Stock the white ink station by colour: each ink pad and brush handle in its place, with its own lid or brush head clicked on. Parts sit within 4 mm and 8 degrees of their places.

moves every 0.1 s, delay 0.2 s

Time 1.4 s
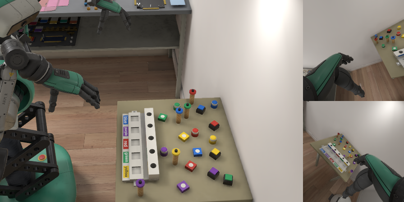C542 R446655416500600501595499531096t515488623i521606624m504606625r487607622l472604602e391680385 L464669539501600500405501469096t515512623i521394624m504394625r487393622l472396602e397647601

hold
B502500501
B508500505
B517500510
B525500514
R504501502 L504502502 B531501517
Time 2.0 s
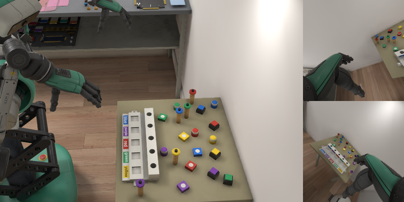C542 R448655418501600501595499532096t515488623i521606624m504606625r487607622l472604602e393680386 L465668541501600500405501468096t515512623i521394624m504394625r487393622l472396602e397647601

B535501519
B536501520
B534500520
B531500518
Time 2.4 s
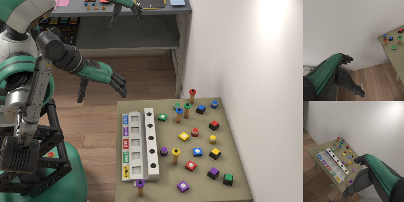C542 R466655428500600501593499537096t515488623i521606624m504606625r487607622l472604602e410681393 L477669552501600500407501463096t515512623i521394624m504394625r487393622l472396602e404647608

B526500515
B520501511
B512501507
hold
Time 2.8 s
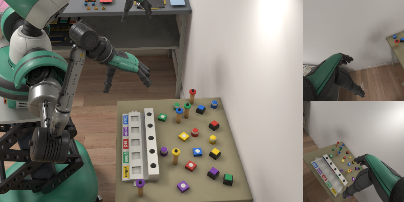C542 R482656439500600501591500541096t515488623i521606624m504606625r487607622l472604602e429680401 L486669563501600500409500458096t515512623i521394624m504394625r487393622l472396602e411647616

hold
hold
hold
hold
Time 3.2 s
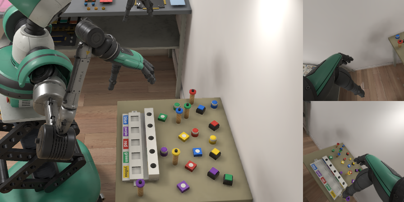C542 R484655441500600501591499542096t515488623i521606624m504606625r487607622l472604602e433680403 L487668565501600500409501458096t515512623i521394624m504394625r487393622l472396602e413647618

hold
hold
hold
hold
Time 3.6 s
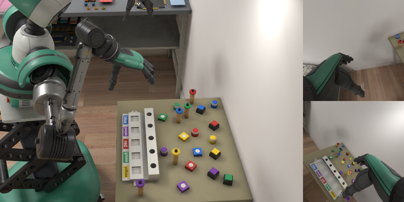C542 R484656441500600501591500542096t515488623i521606624m504606625r487607622l472604602e433681403 L487669565501600500409501458096t515512623i521394624m504394625r487393622l472396602e413647618

hold
R502501501500499500500
R503502501
R504502501501498501500
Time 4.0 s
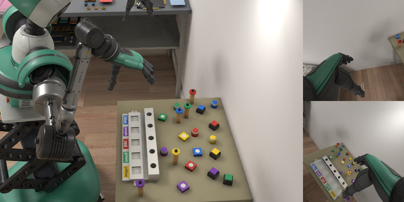C542 R484655441500600501591499542096t515488623i521606624m504606625r487607622l472604602e433680403 L487668565501600500409501458096t515512623i521394624m504394625r487393622l472396602e413647618

R505503501501497501500e505502501
R506504502502496501500e505504501
R508504503502496501500e505503501
R509505503502496501500e505503501
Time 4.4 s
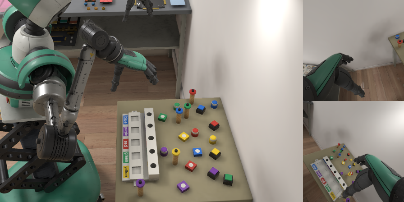C542 R486657441499600502589500545096t515488623i521606624m504606625r487607622l472604602e433681403 L487668565501600500409501458096t515512623i521394624m504394625r487393622l472396602e413647618

R510506504502495501500e506504501
R511506505502494501500e506504501
R512506506502494501500e507501501
R513507506502493501500e507501501
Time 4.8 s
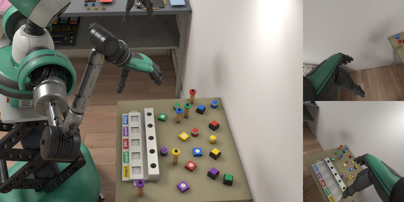C542 R490659443497600505586500552096t515488623i521606624m504606625r487607622l472604602e436682404 L487669565501600500409501458096t515512623i521394624m504394625r487393622l472396602e413647618

R514508507502493501500e508502502
R515509507502493501500e508503503 Le502502500
R515509508501493501500e508501503
R515508509501492500500e508500503 Le499497500
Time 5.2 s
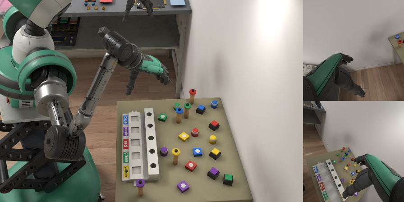C542 R496663446495600507580500560096t515488623i521606624m504606625r487607622l472604602e439683405 L487669565501600500409501458096t515512623i521394624m504394625r487393622l472396602e413647618

R516510509501492500500e508501504
R517508509502493500500e508500504 Le500499500
R517511509502493501500e507499504
R517509509501493500500e507499503 Le500499500
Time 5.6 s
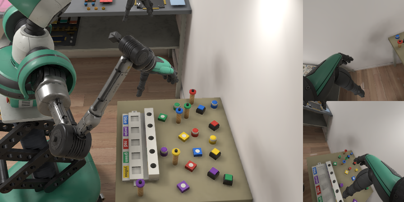C542 R503666450493599508573500569096t515488623i521606624m504606625r487607622l472604602e442683407 L487668565501600500409501458096t515512623i521394624m504394625r487393622l472396602e413647618

R516511508500494500500e507498504
R516510507500494499500e507498503 Le500501501
R517512506500494499500e505497503
R517510504500495499500e505497503 Le500500501
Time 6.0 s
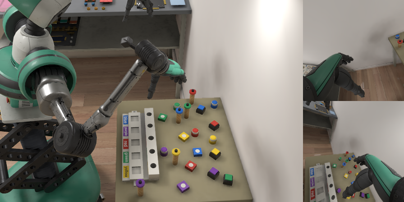C542 R510671454491599508565499576096t515488623i521606624m504606625r487607622l472604602e445682408 L487669565501600500409501458096t515512623i521394624m504394625r487393622l472396602e413647618

R516512502500496499500e504496502
R515511501500496498500e502496501
R515513499499497499500e501495501
R515513496499498499500e501495501
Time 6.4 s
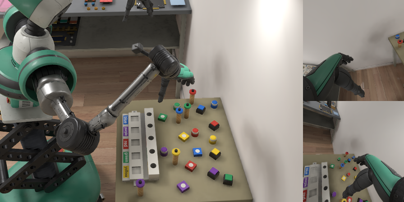C542 R517675455492599508560498580096t515488623i521606624m504606625r487607622l472604602e448681409 L487668565501600500409501458096t515512623i521394624m504394625r487393622l472396602e413648618

R515513495499498499500e501497501
R513512493499499498500e501497500
R512514490
R512512488499500498500
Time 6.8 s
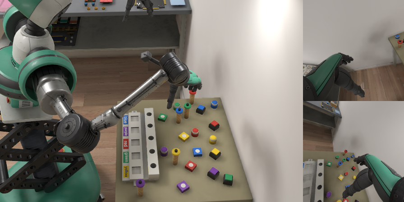C542 R523680454494600506557499582096t515488623i521606624m504606625r487607622l472604602e448678410 L487668565501600500409501458096t515512623i521394624m504394625r487393622l472396602e413647618

R511515486e501502500
R511513485498500498500e500503500
R510513484e500506500
R508513484499501498500e500508500
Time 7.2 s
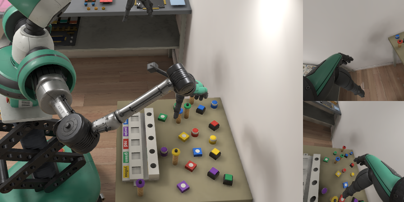C542 R529687449495600505556499583096t515488623i521606624m504606625r487607622l472604602e448678410 L487669565501600500409501458096t515512623i521394624m504394625r487393622l472396602e413647618

R507514483499502499500
R506512483499502499500
R505514483499501499500
R504513484499501499500
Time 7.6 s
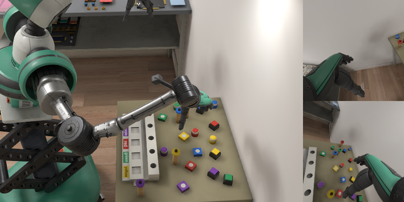C542 R533693441498600503558499581096t515488623i521606624m504606625r487607622l472604602e448681410 L487668565501600500409501458096t515512623i521394624m504394625r487393622l472396602e413648618

R504512484499502499500e487478494
R503511485499502499500e490488495
R504513485e491488495
R505515483499502499500e492490496
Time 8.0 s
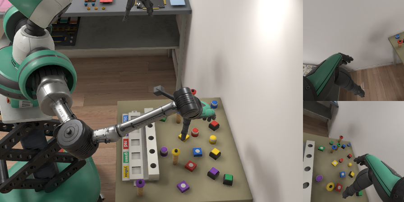C542 R534698435499600503560499580096t515488623i521606624m504606625r487607622l472604602e447683409 L487669565501600500409501458096t515512623i521394624m504394625r487393622l472396602e413648618

R505515483e493492496
R504515483498501499500e494495497
R503512486499501499500
R501508491499501499500
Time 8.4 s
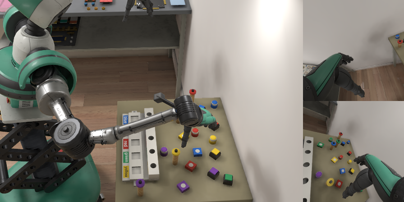C542 R535701432499600502561499579096t515488623i521606624m504606625r487607622l472604602e445682408 L487669565501600500409501458096t515512623i521394624m504394625r487393622l472396602e413648618

R500503496
R500502498
hold
R500500500
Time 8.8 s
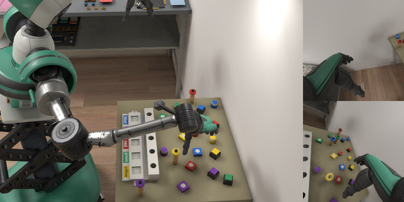C542 R536705427501600501562499579096t515488623i521606624m504606625r487607622l472604602e444681407 L487668565501600500409501458096t515512623i521394624m504394625r487393622l472396602e413648618

hold
hold
hold
hold
R500499501
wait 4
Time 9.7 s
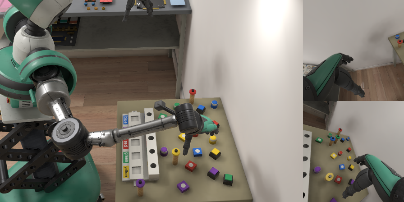C542 R536705427501600501562499579096t515488623i521606624m504606625r487607622l472604602e444681408 L487668565501600500409501458096t515512623i521394624m504394625r487393622l472396602e413648618

Ri501500500r500495501
Rm501500500r500472499l501485506
Ri502500500m502500500r501440477l505454502
Rr502442452l507437477
Rr505467448l506453454
Rr503492468l504482457
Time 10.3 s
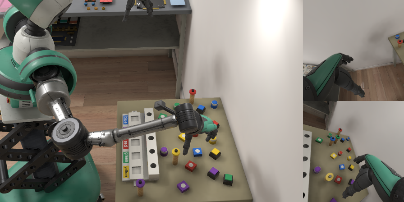C542 R536705427501600501562499579096t515488623i523605624m505606625r485558611l473571608e444681408 L487668565501600500409501458096t515512623i521394624m504394625r487393622l472396602e413648618

Rr500499492l500499479
Rr500500497l501500495
R499500500t500504501i501493501m500496500l501500498
R498501499501500500500t500510501i501487501m500490500
